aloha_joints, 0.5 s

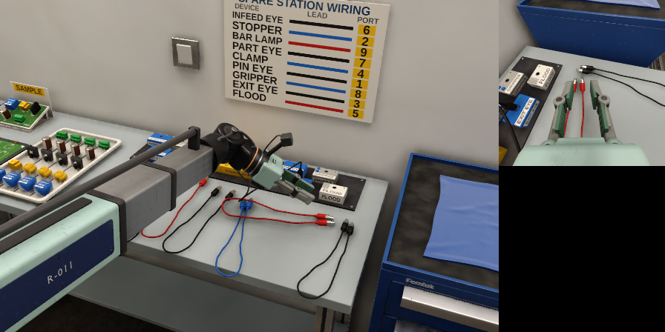R joints 3 82 130 130 -58 -67 -95, 821 -224 93, 27 -80 -53, -95 -31 0, 29. Torso joints 684. Base. Camera -130 -475 753, 79 33 -52, 39 -92 1
[0.058, 1.432, 0.130, 0.130, -1.021, -1.178, -1.651, 0.30, 0.684, 0.000, 0.000, 0.000]

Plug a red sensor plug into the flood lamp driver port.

[0.057, 1.387, 0.127, 0.127, -1.080, -1.124, -1.610, 0.30, 0.684, 0.000, 0.000, 0.000]
